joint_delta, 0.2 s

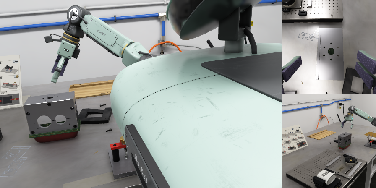R joints 4 116 -78 39 -60 97 -39, 814 313 257, 1 50 -87, 100 -6 -3, 114. Torso joints 615. Base. Camera -179 238 516, 91 -24 -35, -27 -96 -6

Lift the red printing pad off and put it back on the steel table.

done
